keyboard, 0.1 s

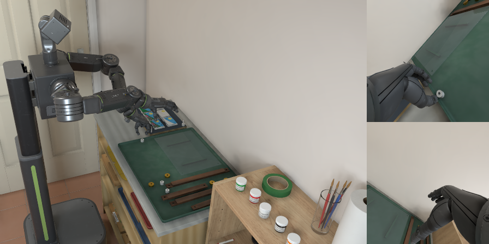R -33 844 1439, 39 91 15, 85 -42 33, 81, tips 13 -10 103, 18 89 104, 3 90 105, -11 90 102, -24 88 86. L -157 1100 1665, 0 100 1, -96 0 -29, 28, tips 13 -19 104, 20 -59 105, 6 -60 105, -9 -34 55, -18 -32 50. Base. Camera 2000, 3 52 85, 100 -6 0

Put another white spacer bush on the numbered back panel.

L> x1
